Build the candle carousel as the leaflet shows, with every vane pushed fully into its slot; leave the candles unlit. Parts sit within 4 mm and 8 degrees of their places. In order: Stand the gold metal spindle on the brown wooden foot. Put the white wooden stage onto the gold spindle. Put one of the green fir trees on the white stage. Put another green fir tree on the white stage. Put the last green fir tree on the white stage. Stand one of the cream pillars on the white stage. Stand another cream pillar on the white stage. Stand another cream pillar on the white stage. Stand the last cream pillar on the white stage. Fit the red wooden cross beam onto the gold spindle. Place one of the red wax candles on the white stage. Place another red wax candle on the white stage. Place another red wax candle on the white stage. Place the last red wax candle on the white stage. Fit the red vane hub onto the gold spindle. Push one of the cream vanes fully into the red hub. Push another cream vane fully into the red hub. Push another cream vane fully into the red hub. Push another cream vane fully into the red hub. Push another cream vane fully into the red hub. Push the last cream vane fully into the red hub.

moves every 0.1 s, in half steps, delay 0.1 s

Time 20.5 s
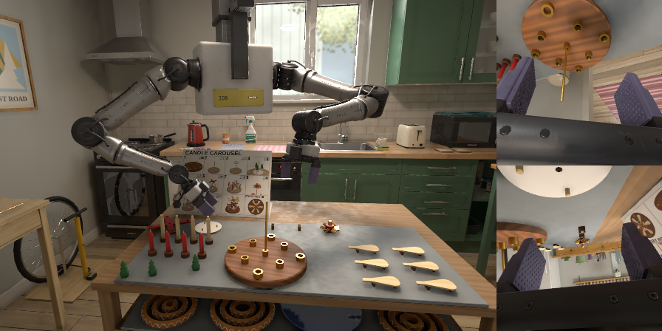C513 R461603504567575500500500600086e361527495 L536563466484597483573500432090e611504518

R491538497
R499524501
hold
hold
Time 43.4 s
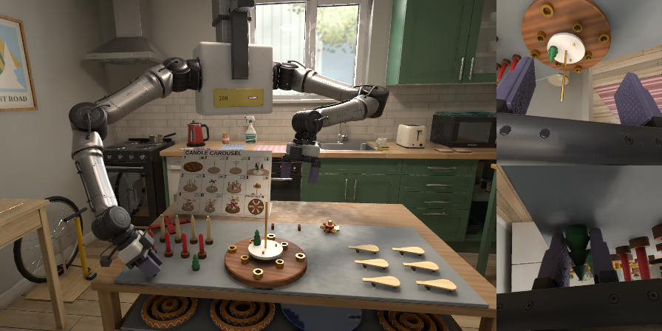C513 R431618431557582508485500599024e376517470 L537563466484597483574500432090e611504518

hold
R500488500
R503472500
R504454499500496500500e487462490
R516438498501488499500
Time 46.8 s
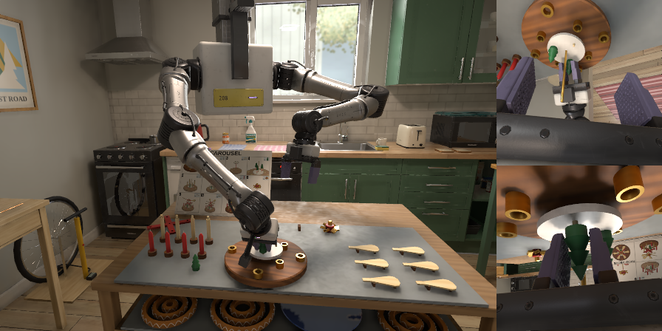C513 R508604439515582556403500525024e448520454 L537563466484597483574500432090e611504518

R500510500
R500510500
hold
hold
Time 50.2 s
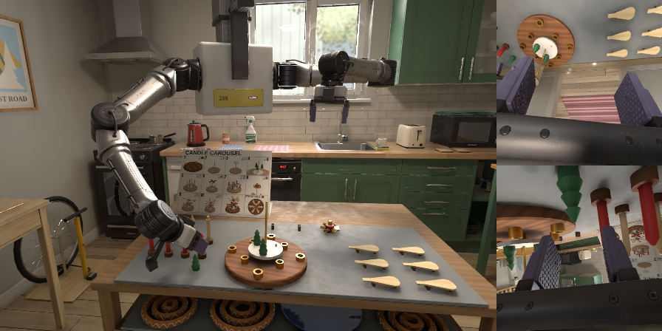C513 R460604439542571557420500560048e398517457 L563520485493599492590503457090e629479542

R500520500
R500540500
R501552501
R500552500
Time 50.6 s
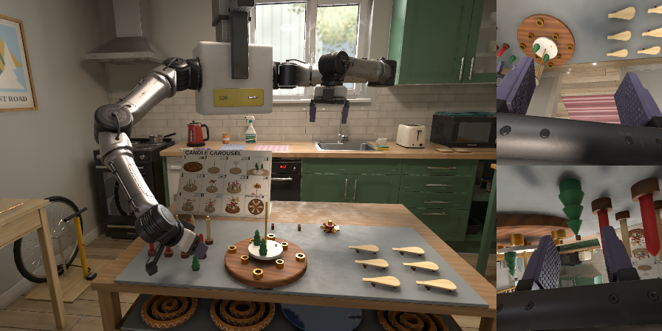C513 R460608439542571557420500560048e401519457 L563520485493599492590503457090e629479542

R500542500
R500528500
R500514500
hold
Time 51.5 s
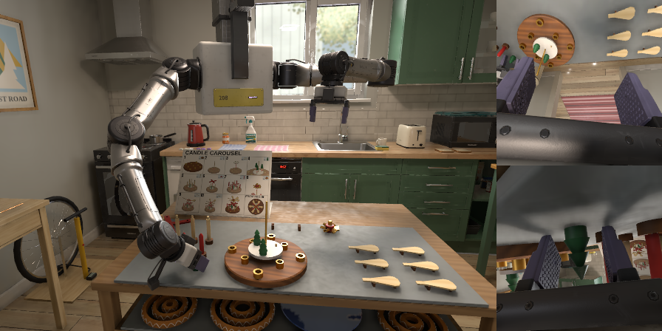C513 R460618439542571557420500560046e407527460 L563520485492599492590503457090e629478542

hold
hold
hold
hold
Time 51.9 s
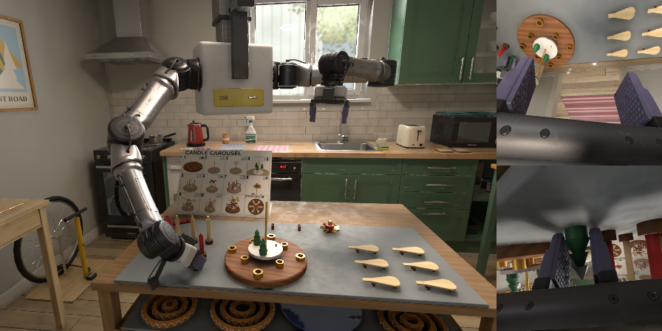C513 R460618439542571557420500560024e407527460 L563520485492599492590503457090e629478542

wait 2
R501488499
R501472499e484474487
R504456493501506507500
R510448490504512518500
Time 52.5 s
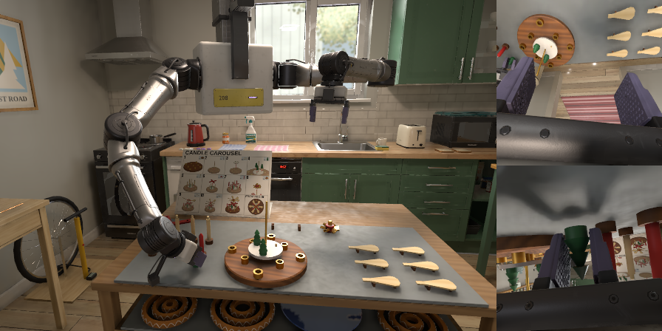C513 R460614439542571556420499560024e405524458 L563520485492599492590503457090e629479542

R520452486509526537500
R525462480512540551500
R529464476509548556500e535446464
R531464474508550558500
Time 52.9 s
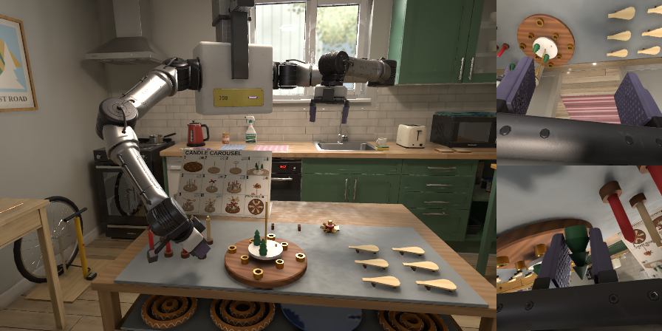C513 R465604435532579553441473576024e405514453 L563520485492599492590503457090e629479542

R534462474505552558500
R538464478502554555500
R545462483498556554500e551458480
R552460487496556552500e555466484
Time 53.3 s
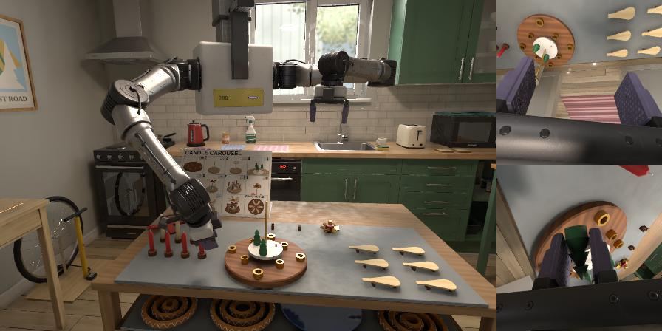C513 R472596429516588545491456589024e415502446 L563520485493599492590503457090e629479542

R555462492493558550500e558470487
R554466497489558548500e552476492
R545470500486560545500e555476492
R541474501483562545500e551482497
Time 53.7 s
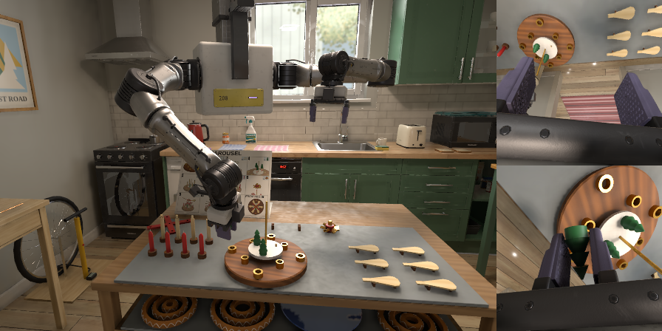C513 R484588428499593536545469584024e427495444 L563520485493599492590503457090e629479542

R541476501481562543500e554484499
R542476502476560541500e554488502
R544474504475560540500e557486505
R547474507472562537500e569484506
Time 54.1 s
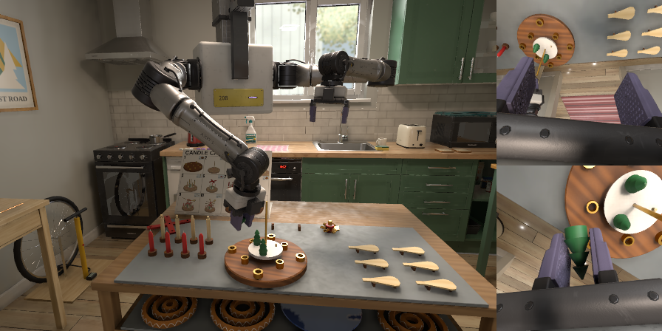C513 R493582428482595525583502555024e438491443 L563520485493599492590503457090e629479542

R550472507466562534500e567490509
R551472508465562533500
R551474511462560530500
R552474509459558527500e572500520
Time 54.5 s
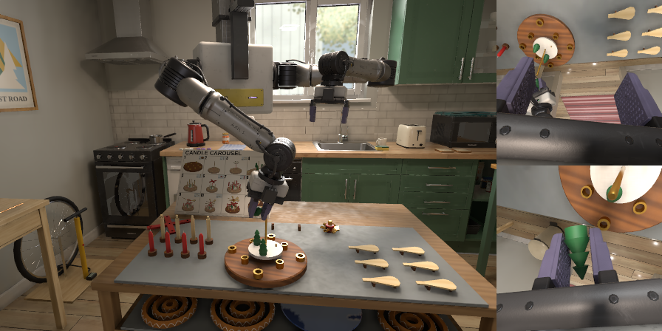C513 R504576430466593513594533507024e453489445 L563520485493599492590503457090e629479542

R552474509455558526500e567502526
R547478512454558525500
R544480509451556522500e564506532
R540484508448554519500e558518532
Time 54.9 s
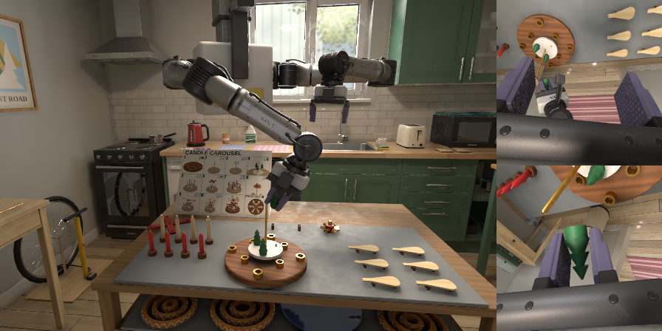C513 R515571432451587500578544455024e469488451 L563520485493599492590503457090e628478542

R534486511446554518500
R531490511445552513500e553520535
R528492508441548512500e546524536
R523500511442544510500
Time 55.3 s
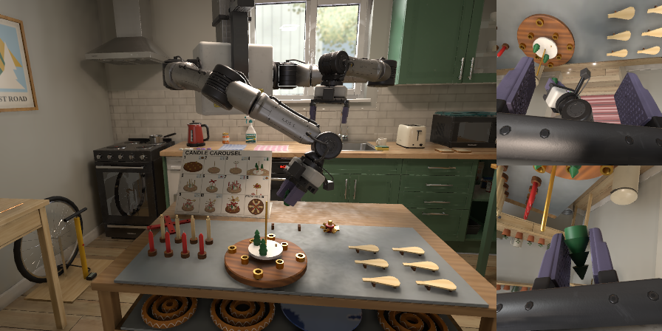C513 R523568434438578488546523414024e481492458 L563520485493599492590503457090e629479542

R520528525459530505500e534546536
R513560538477516503500
R482588541490506502500
R455600534e469566500
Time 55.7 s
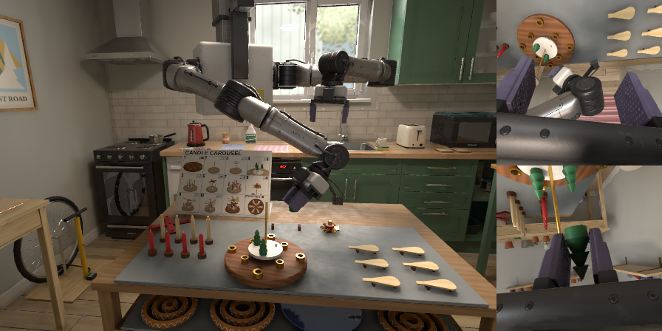C513 R526576440432571481527500404024e489502467 L563520485493599492590503457090e629479542

R445594525
R455580520
R476556513e482546510
R489536506
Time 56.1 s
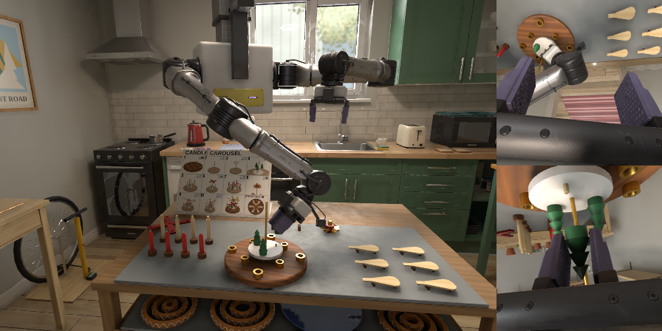C513 R516596445432571481527500404024e482515468 L563520485492599492590503457090e629479542

R496528501
R500524500
hold
R500504500
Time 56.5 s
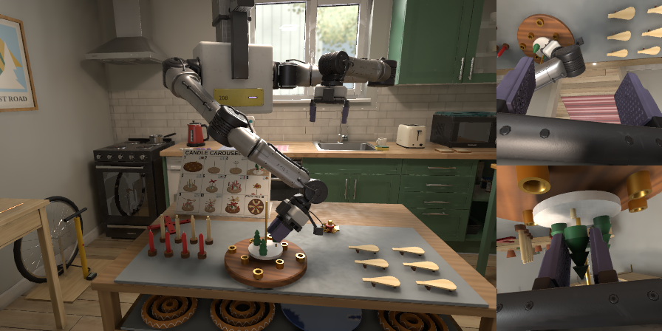C513 R515601446432571481527500404024e482521471 L563520485493599492590503457090e629479542

hold
hold
hold
R501504501
R503508500
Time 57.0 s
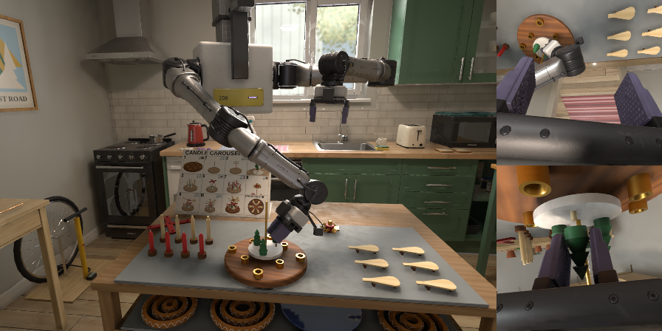C513 R515602446432571481527500404024e482521472 L563520485492599492590503457090e629479542

R501510501
R501508501
R500510500e500514508
R500510500e499516510
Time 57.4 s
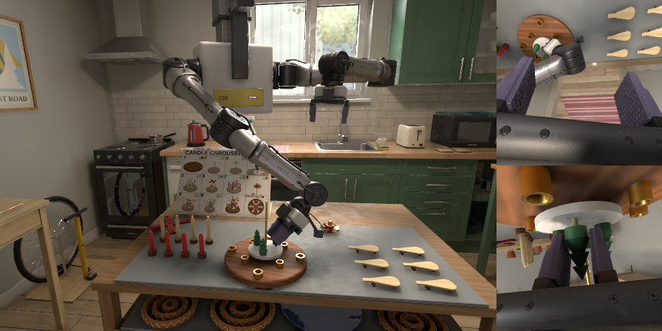C513 R515603446432571481527500404024e483523474 L563520485492599492590503457090e629479542

R500510500
R501508499
R500506500 L500500500
hold
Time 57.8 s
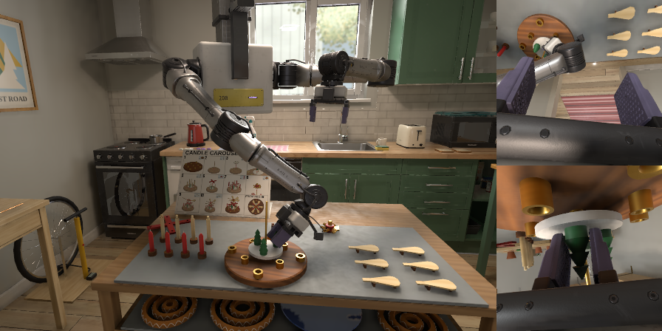C513 R515605446432571481527500404024e484525476 L563520485493599492590503457090e629479542

hold
R500500500
R500500500500502500514
hold
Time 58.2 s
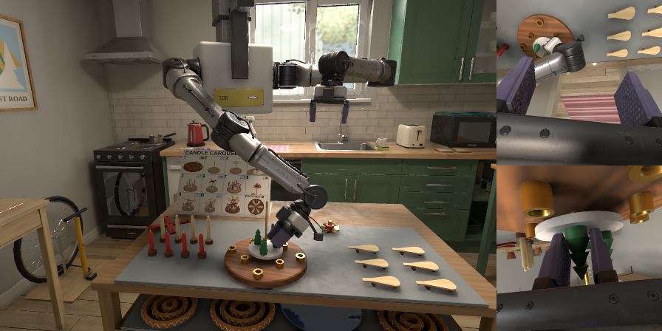C513 R515606446432571481527500404024e484525476 L563520485492599492590503457090e629479542

hold
hold
hold
hold
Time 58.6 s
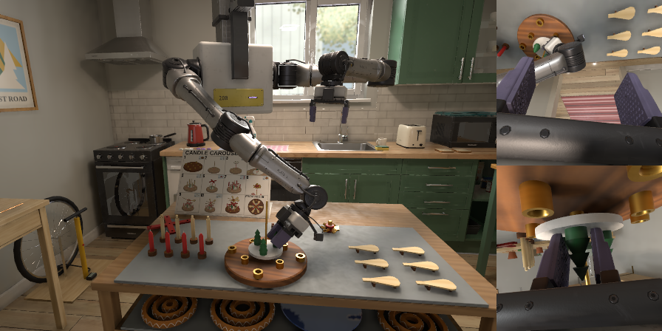C513 R515606446432571481526500404031e484526476 L563520485492599492590503457090e628479542

hold
hold
R510482504
R521462507
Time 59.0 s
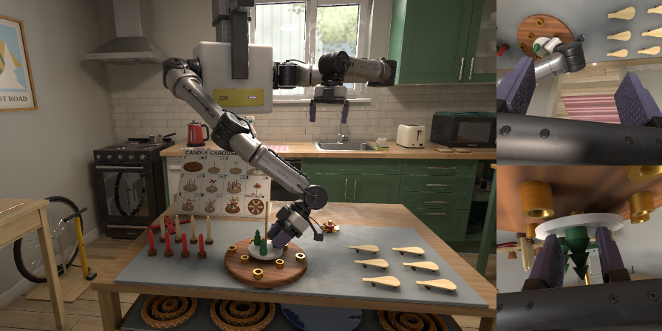C513 R515605446432571481526500404038e484526476 L563520485492599492590503457090e628479542

R528442508
R527432512503496500497
R511436517516476496500
R493442521531458491500e447444428
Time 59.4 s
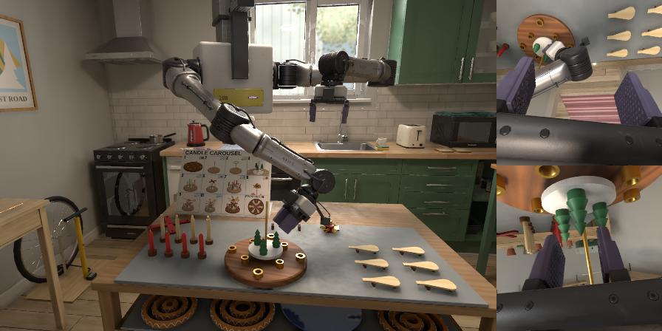C513 R521592449433572480530502405038e483519471 L563520485493599492590503457090e629479542

R476442524540446491500
R471440530542440491500
R461446534541436490500
R447458534541436490500
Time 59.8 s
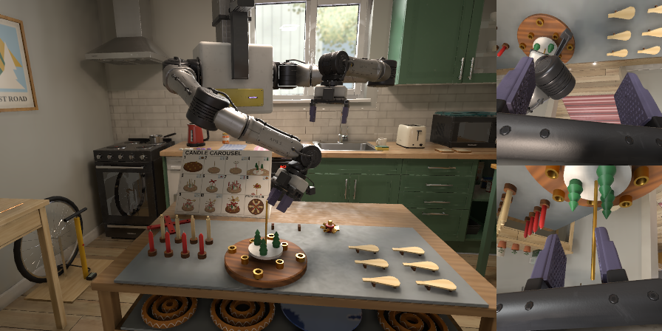C513 R516579455449583477568522430035e469507456 L563520485492599492590503457090e629479542

R427470538538434490500e402460454
R410482543537434488500e392464462
R396496546534436488500e378476470
R386510545531438488500e373486482
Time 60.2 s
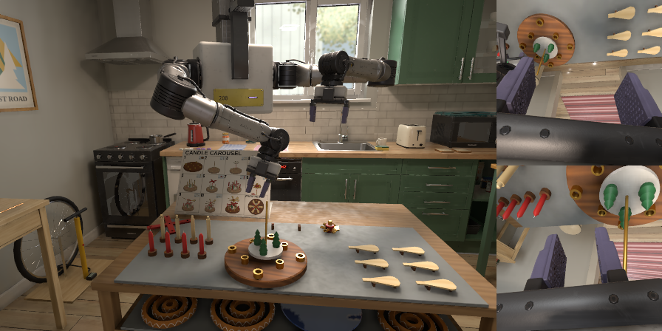C513 R499573464468593480594527478035e448498446 L563520485492599492590503457090e629479542

R387520544531436486500e373490493
R396524538530434484500
R404538529525436483500
R413554521522442483500
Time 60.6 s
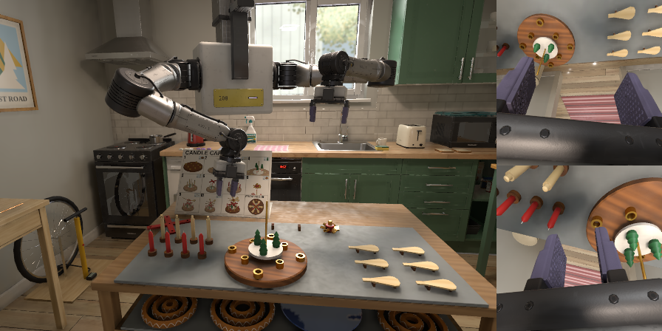C513 R476578472487599490594515531035e420495444 L563520485492599492590503457090e629479542

R436558511517452486500e407526529
R465554502513464487500e431538530
R484548499508480494500e459542524
R494540497
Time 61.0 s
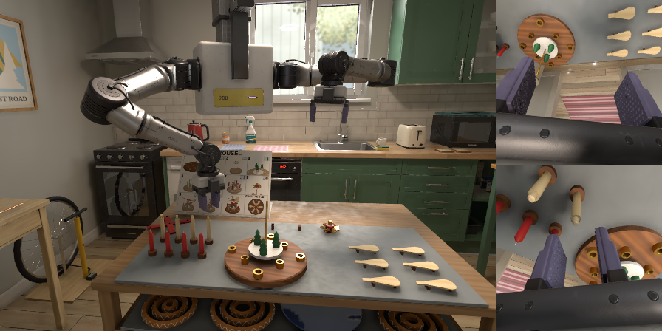C513 R464590474500600500579500561035e399500450 L563520485492599492590503457090e629479542

R499526499500498500500
R500510500
hold
hold
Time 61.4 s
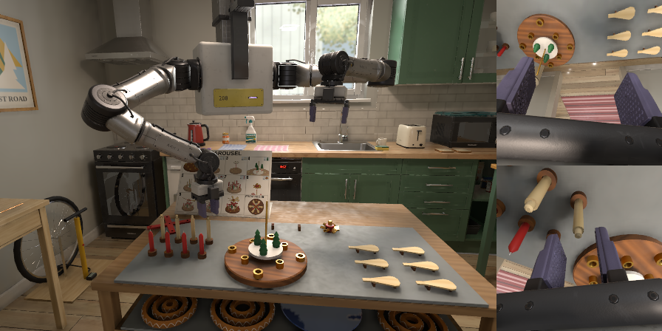C513 R463594474500600500578500562035e398505452 L563520485492599492590503457090e628479542

R501512499500502500500
R501526499
R501532499
R500530500
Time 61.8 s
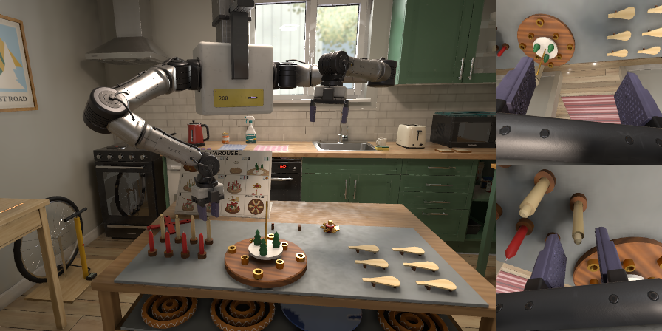C513 R464598474500600500579500562035e399507452 L563520485493599492590503457090e628479542

R500524500
R500518500
hold
hold
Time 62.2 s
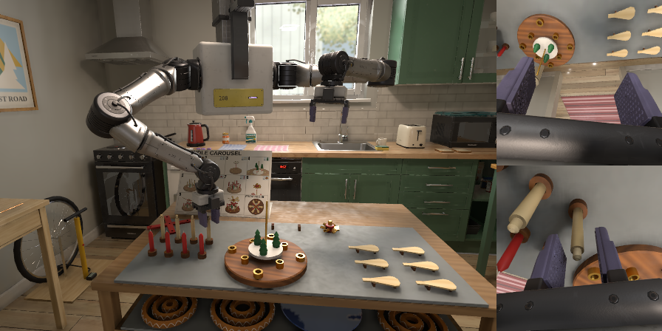C513 R464603474500600500579500562035e400510453 L563520485493599492590503457090e628479542

R500500500499500499471
hold
hold
hold
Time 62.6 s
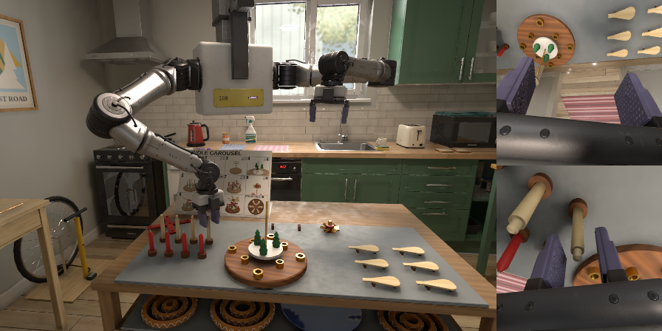C513 R464603474500600500579500562035e400510453 L563520485492599492590503457090e629479542

hold
hold
hold
hold
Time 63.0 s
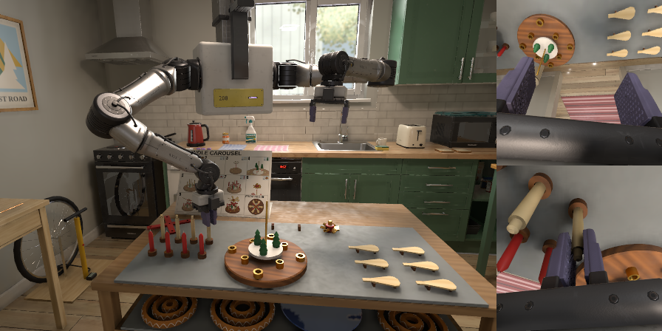C513 R464603474500600500579500562012e400510453 L563520485492599492590503457090e629479542

hold
hold
R500488500
R500474500
R499464499
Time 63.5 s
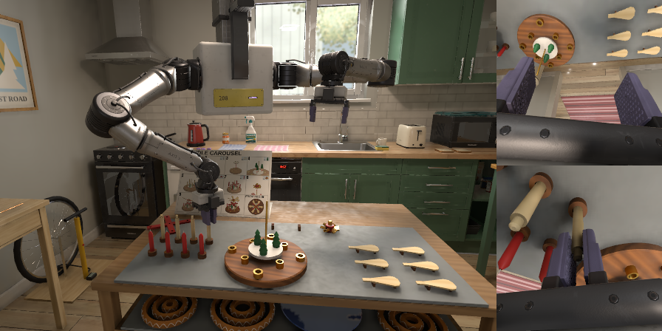C513 R464601474500600500579500562012e399510453 L563520485492599492590503457090e629479542

R504456499e497472492
R523440494501504501500e510464484
R547426484501506501500e527462479
R578434475500506500500e556472474
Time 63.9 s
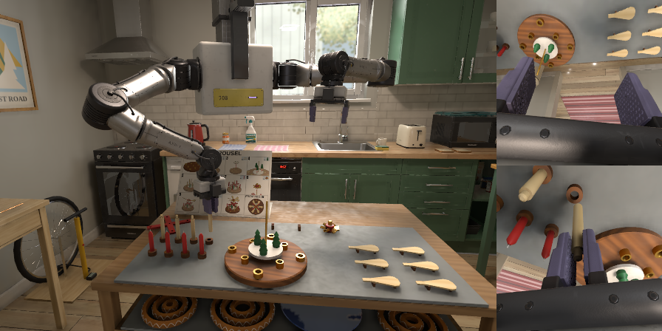C513 R467590473500600500580500560012e399504451 L563520485492599492590503457090e629479542

R604450471500504500500e586482472
R618462470500502500500e603486475
R620470469500502500500e604490482
R620476466e605494490
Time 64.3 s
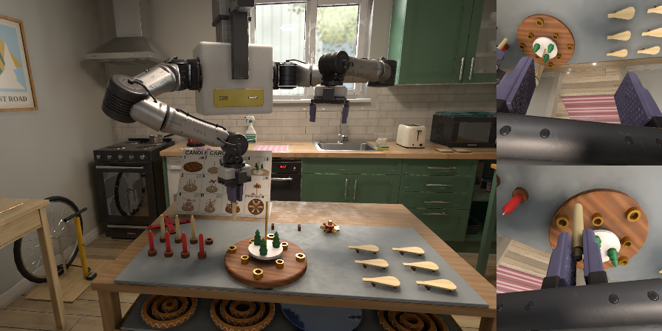C513 R490579466500600500581500558012e416499445 L563520485493599492590503457090e628479542

R620482466499502499500e602500499
R618500462499504499500e602510507
R608522461500506500500e596522516
R580542464500508500500e575530520
